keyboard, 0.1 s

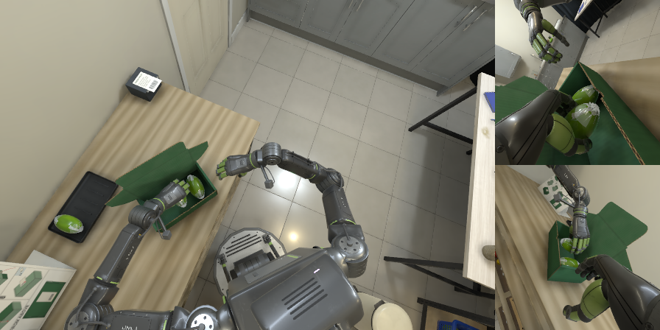R 9 900 253, -21 98 -3, -97 -21 -15, 66, tips 15 6 124, 21 87 125, 4 88 126, -12 88 122, -28 90 109. L -205 964 187, -12 94 31, -80 10 -59, 52, tips 16 -8 125, 21 -75 125, 4 -77 125, -12 -75 121, -28 -72 109. Base. Camera 1885, 8 94 32, 100 -9 0

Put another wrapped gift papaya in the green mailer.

L> f10 x14
